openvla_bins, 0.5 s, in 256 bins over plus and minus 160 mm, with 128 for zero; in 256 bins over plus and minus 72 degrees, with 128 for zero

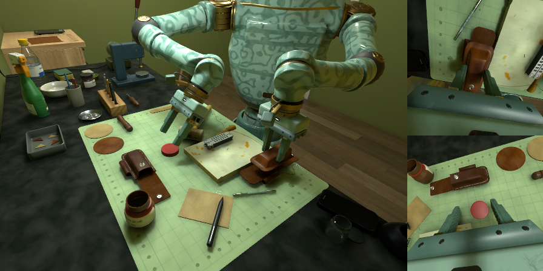R -94 -2 633, -53 84 14, -57 -47 67, 68. L 183 42 580, -4 83 56, -58 -47 66, 38. Camera 421, 3 -83 -56

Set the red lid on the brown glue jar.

127 127 130 128 128 128 158 124 131 128 128 128 128 74
